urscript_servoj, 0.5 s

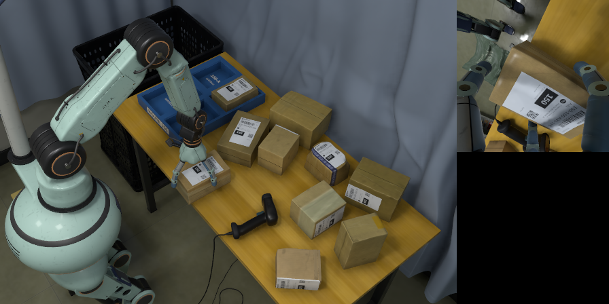R joints 2 43 120 -18 18 17, 371 -42 73, -11 -10 -99, 99 -4 -10, 140, tips 0 -78 147, 67 39 147, -68 39 147. Torso joints 306. Base. Camera -182 -999 1467, 39 53 -76, 80 -60 -1
servoj([0.0417, 0.7523, 2.0917, -0.3224, 0.3194, 0.3041])
rq_move(4)
set_thumb([0.000, -0.078, 0.147])
set_index([0.067, 0.039, 0.147])
set_middle([-0.068, 0.039, 0.147])
set_torso([0.306])
set_base([0.000, 0.000, 0.0000])

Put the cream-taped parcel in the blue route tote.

servoj([0.0417, 0.7580, 2.0914, -0.3284, 0.3116, 0.3111])
rq_move(47)
set_thumb([0.000, -0.065, 0.147])
set_index([0.056, 0.033, 0.147])
set_middle([-0.058, 0.034, 0.147])
